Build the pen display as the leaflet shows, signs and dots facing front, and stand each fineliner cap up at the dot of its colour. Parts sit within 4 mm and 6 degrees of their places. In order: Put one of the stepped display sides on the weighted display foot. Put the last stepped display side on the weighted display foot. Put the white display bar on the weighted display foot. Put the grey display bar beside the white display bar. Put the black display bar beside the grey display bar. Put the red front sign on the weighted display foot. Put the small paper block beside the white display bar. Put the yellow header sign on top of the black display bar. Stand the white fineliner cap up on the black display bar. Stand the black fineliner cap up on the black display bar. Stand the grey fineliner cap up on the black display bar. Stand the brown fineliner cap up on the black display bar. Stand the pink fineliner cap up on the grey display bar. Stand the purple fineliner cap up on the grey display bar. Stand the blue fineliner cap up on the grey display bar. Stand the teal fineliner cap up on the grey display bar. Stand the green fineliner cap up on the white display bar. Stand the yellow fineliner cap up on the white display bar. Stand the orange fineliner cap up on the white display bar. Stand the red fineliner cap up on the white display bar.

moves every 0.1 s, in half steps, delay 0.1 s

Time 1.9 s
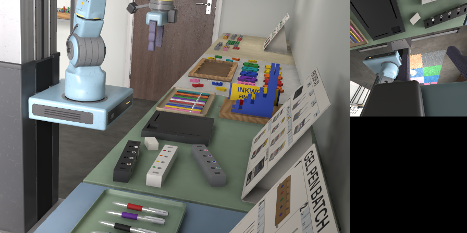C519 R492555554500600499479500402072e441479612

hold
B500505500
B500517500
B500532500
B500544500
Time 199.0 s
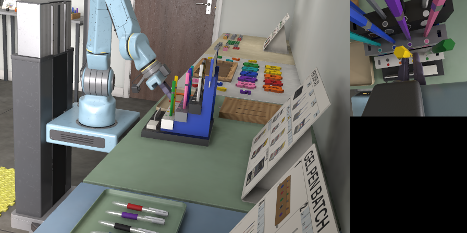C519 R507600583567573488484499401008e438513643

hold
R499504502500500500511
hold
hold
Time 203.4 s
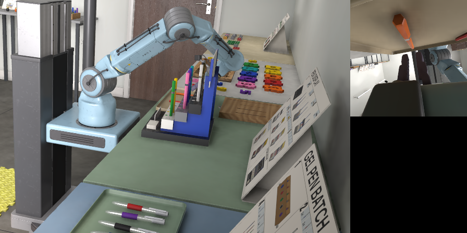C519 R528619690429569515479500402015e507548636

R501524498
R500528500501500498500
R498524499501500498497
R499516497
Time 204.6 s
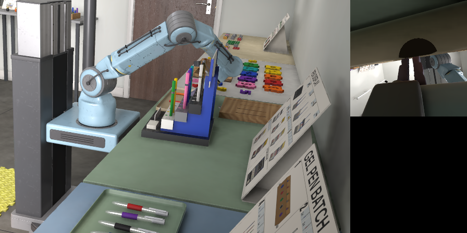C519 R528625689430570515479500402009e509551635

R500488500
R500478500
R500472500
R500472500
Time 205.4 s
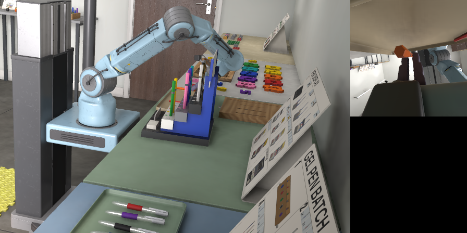C519 R528619689430570515479500402008e507547635

R498456490500500496500
R491432469496500485500e441446489
R484422443494500475500e408426484
R474426421494500463500e379414487
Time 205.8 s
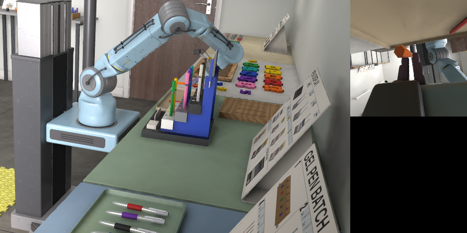C519 R527610686434573514479500402008e500541634

R472442408493500456500
R474460412493498459500
R478470418492498462500
R479478421491500464500
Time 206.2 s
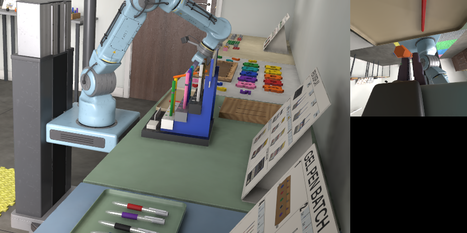C519 R521596665461592510480502402008e466520635

R478482422493500465500
R481484421494500463500e408462591
R480486419492500462500
R477486415491500460500
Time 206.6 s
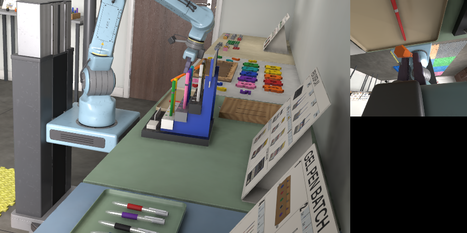C519 R518593650484599506481503402008e450513647

R478490409492500458500
R476492399490500453500
R476492390487500449500
R475494387487500449500
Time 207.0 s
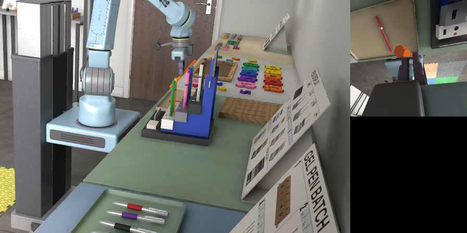C519 R512591626521598499482502402008e440511672

R479498394488500452500
R483504403491498455500
R487508413491498460500
R493512423492500462500
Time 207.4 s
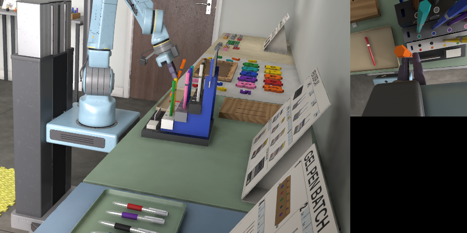C519 R508590604554584491484500401008e438511665

R501514443495502473500
R506516465498500486500
R507512486499500493500
hold
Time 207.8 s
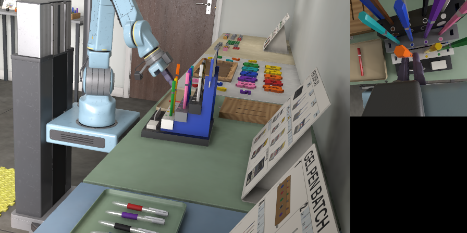C519 R508593592567573488483499401008e439511656

hold
hold
hold
R503504499
R503508499
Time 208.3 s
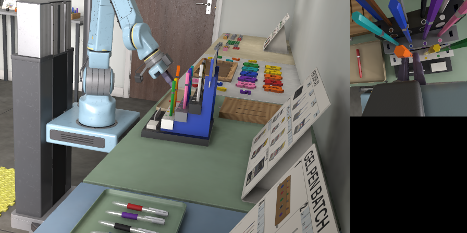C519 R508593592568573488483499401008e439511656

R502510501
R500510500
R500512500
R500512500
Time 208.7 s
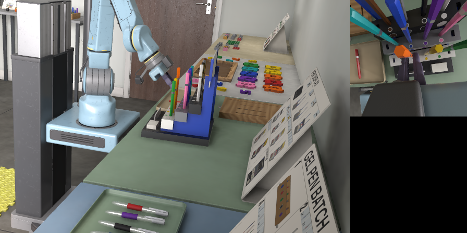C519 R509595592568573488483500401008e439511655

R500510500
R500510500
R500510500
R499510502
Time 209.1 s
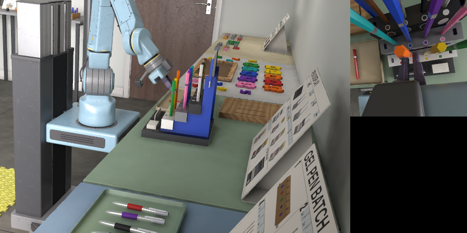C519 R509597592568573488483500401008e439511653

R500510500
R502510501
R502512501
R499510502
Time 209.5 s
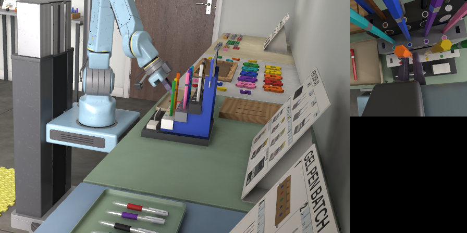C519 R509600592568573488483499401008e440512651

R500508500
R500504500500498500511
R500502500
hold
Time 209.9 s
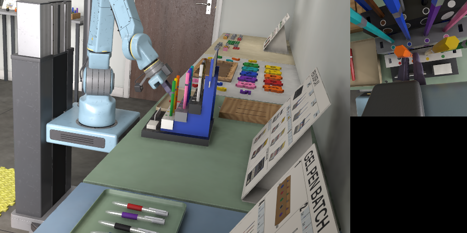C519 R509601592568573488484499401008e440512650

hold
hold
hold
hold
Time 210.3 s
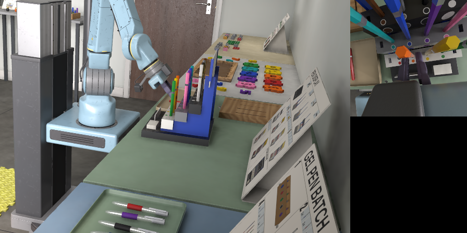C519 R509601592568573488484499401020e440512650

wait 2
R501500503
R502498505
R502498505
hold
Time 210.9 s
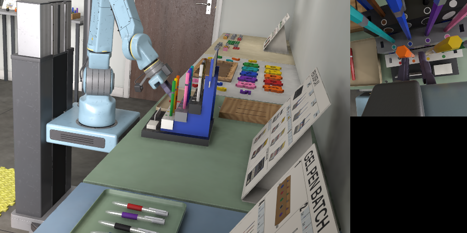C519 R509601593568573488484499401020e440512651

hold
hold
hold
hold
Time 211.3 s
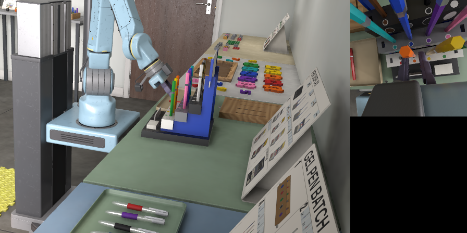C519 R509601593568573488484499401020e440512651

R488490501500502500500
R475476506502502501500
R470456521505502509500
R475448537505500521495
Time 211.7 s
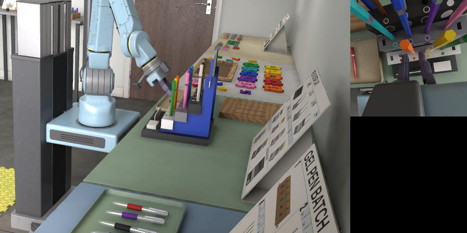C519 R506599594567573488483500401020e439511654

R491470554506500532500
R510502561510500543500
R520516568511500546500
R523520571512500548500
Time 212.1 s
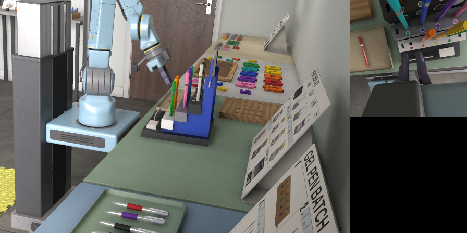C519 R505593606546589493482501402015e438511667

R523524571511500550500
R525528575512500553500
R526528579513500555500
R527528580512500557500e552516390
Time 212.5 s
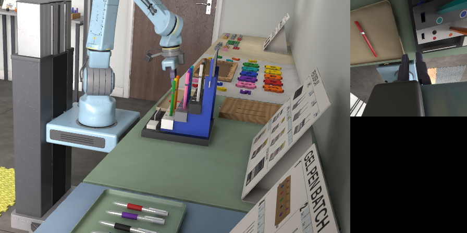C519 R509598620514599500481502402015e441511661

R529528581512500557500e574530381
R528530583512500557500e599544390
R529532586511500559500e624558407
R531534587510500561500
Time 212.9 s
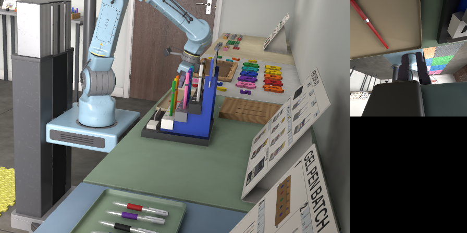C519 R514604638472596508479502402015e457517638

R530542584511500559500
R526550578512500553500
R518550554508500538500
R508542524
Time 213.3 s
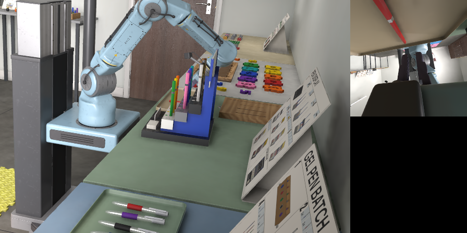C519 R521614658432572514479500402015e492537627

R499524506501500503500
hold
hold
hold
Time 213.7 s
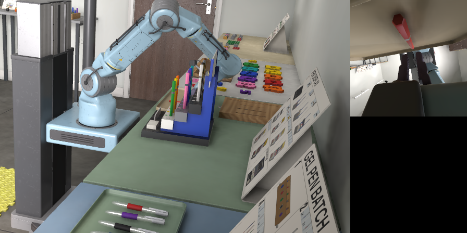C519 R522619659429569515479499402015e494539627

R501512498503500499500
R501524498
R500530500
R499526502500500500497
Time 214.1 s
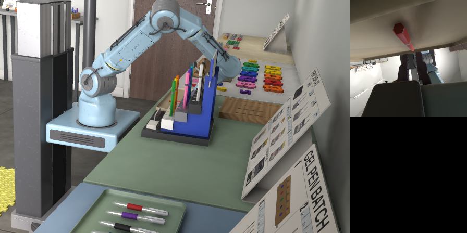C519 R522621659430569515479500402015e495541626

R499516497
R500506496
hold
R501500498500500500489
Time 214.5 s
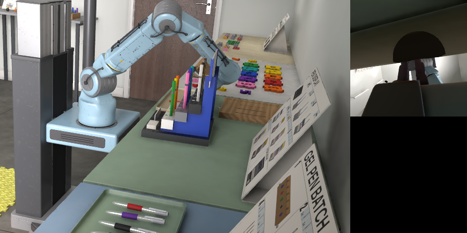C519 R521625659429569515479500402012e497542625

Re499504493
hold
hold
R499498502
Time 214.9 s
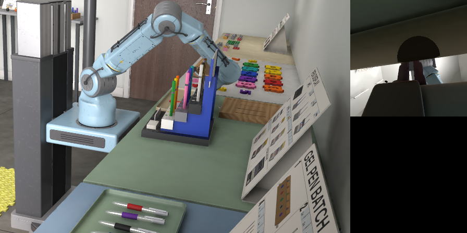C519 R522625658429569516479500402009e497543624

R500488500
R500476500
R500470500
R500474500
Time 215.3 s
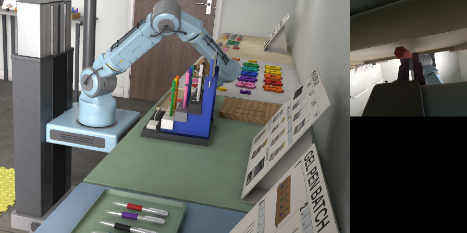C519 R522621658430569515479500402008e495541625

R500484500
hold
hold
hold
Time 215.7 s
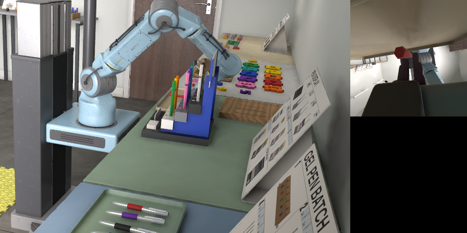C519 R522618658429569515479500402008e494540626

R497480492492502498500
R495460478481506493500
R490450457463510484500
R485450439448516479500
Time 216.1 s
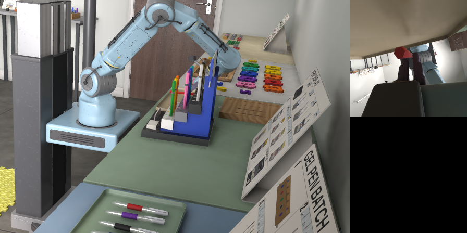C519 R521613655433573510476491403008e490536628

R482452433442520474500
R483458429441522471500e426448546
R485464430444524468500e428456542
R486466429447524463500e428460547
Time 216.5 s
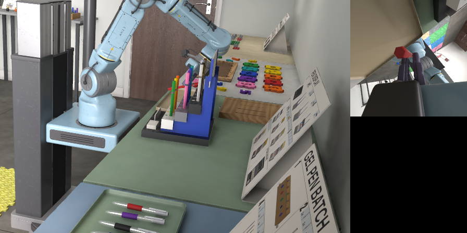C519 R517602638452586483452458423008e470520640

R485468430449524459500e429464550
R487472431452524456500
R488472429457526452500
R487474431460524449500
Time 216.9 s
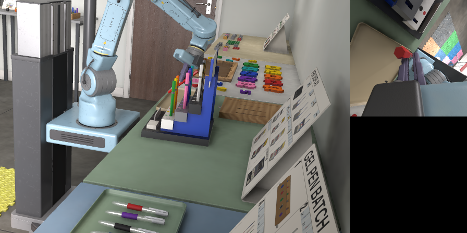C519 R514596623476588459425456451008e455514651

R487476431462524446500
R488480434467524446500
R490488435471522446500
R492494440476518448500
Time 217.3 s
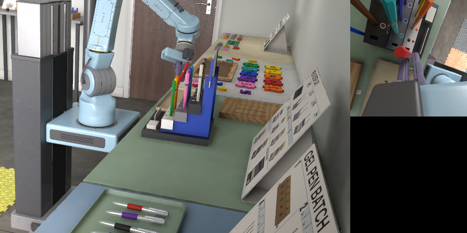C519 R512591608501579439405482474008e444511660

R494504457484512461500
R499514475492506476500
R501512489496502489500
hold
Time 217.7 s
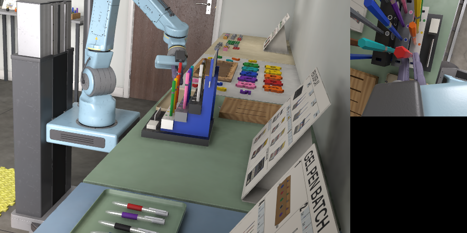C519 R511593601513573433402500481008e442511661

hold
R502500501500500500500
hold
R501502498
R501506498
R502508496
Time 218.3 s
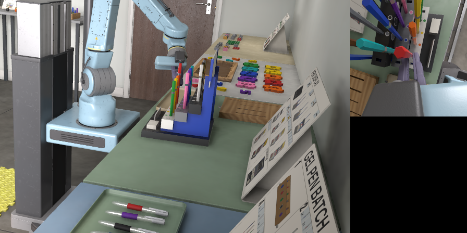C519 R511593601513573433402501481008e442511661

R501510498
R500510500
R500510500
R500512500
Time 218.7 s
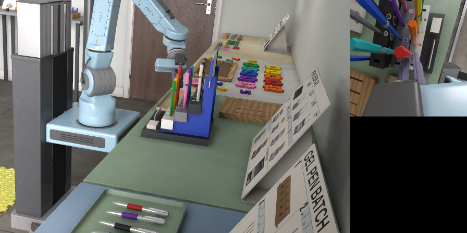C519 R512595601513573433402501481008e443511660

R500512500
R500510500
R500510500
R500510500
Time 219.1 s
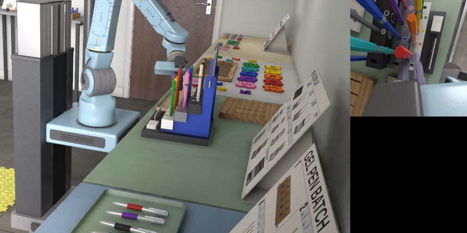C519 R512598601513573433402501481008e445511658

R500510500
R500510500
R500510500
R500510500
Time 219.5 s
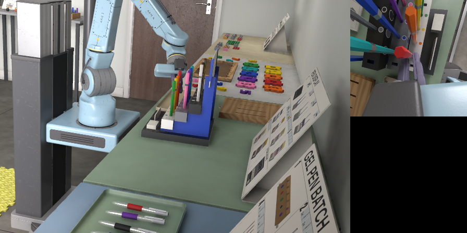C519 R512600601513573433402501481008e446511657

R500508500
R500504500500500500511
R500502500
hold
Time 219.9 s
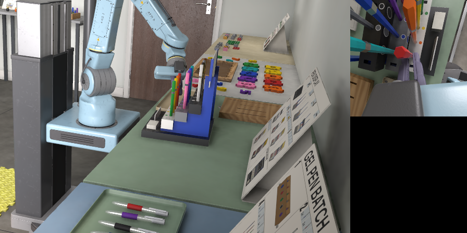C519 R512601601513573433402501481011e446512656

hold
hold
R502498501
R506498501
hold
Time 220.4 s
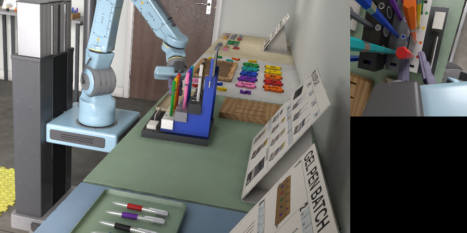C519 R512601601513573433402500481020e447512656

hold
hold
hold
hold
